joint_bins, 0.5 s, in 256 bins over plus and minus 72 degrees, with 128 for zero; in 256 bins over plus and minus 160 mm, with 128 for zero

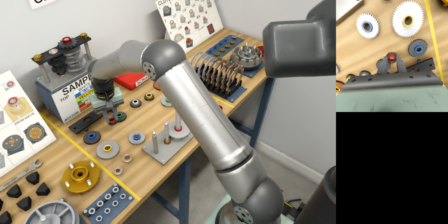R joints 3 44 0 82 0 54 20, 645 -34 63, 0 0 -100, 39 92 0, 23. Torso joints 547. Base. Camera -32 361 816, 49 -52 -70, -75 -66 -3

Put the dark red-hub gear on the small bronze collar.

132 100 123 161 131 123 137 30 127 128 128 128
